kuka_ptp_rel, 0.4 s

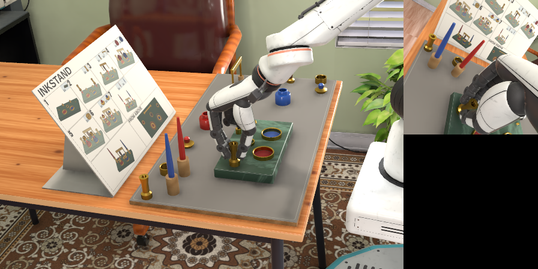R joints -34 -17 139 -55 44 64, 447 168 823, 0 0 -100, 98 -18 0, 9, tips 22 47 177, 34 77 179, 9 77 179, -14 57 94, -30 55 85. Torso joints 322. Camera -6 1199 1513, 40 -77 -50, -91 -41 -8

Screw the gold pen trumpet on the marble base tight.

PTP_REL {A1 -1.23, A2 0.90, A3 -0.68, A4 -1.96, A5 2.96, A6 3.69}
GRIP(0.0)
SET_thumb({thumb_x 0.0, thumb_y 5.4, thumb_z -1.5})
SET_index({index_x -0.7, index_y -1.6, index_z -1.7})
SET_middle({middle_x 0.1, middle_y 0.3, middle_z -1.6})
SET_ring({ring_x 0.1, ring_y 0.0, ring_z -6.2})
SET_little({little_x 1.2, little_y 1.4, little_z -5.5})
